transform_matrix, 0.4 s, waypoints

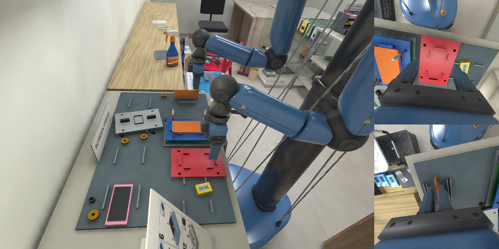R 347 -270 93, 0 0 -100, 0 100 0, 15. L 332 127 103, 0 0 -100, 0 100 0, 82. Base. Camera 470 555 593, -9 -73 -68, -100 6 6
right matrix: -1.000 -0.004 -0.002 0.347 -0.004 1.000 0.004 -0.270 0.002 0.004 -1.000 0.093; gripper: 0.015
left matrix: -1.000 0.003 0.000 0.332 0.003 1.000 -0.002 0.127 -0.001 -0.002 -1.000 0.103; gripper: 0.082
base: 0.000 0.000 0.000

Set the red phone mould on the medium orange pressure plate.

left matrix: -1.000 0.003 0.001 0.329 0.003 1.000 0.002 0.133 -0.001 0.002 -1.000 0.033
